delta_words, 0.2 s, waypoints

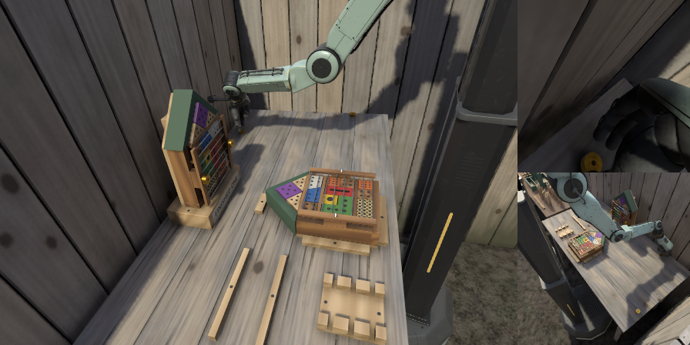R -144 593 1162, 0 100 0, 2 0 100, 37, tips 19 28 149, 31 84 150, 8 84 150, -13 48 80. Base. Camera 637, -6 59 80, 99 10 0

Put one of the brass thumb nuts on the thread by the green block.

R right 2 down 2 open 1t500499500i500500500m500500500r499500499
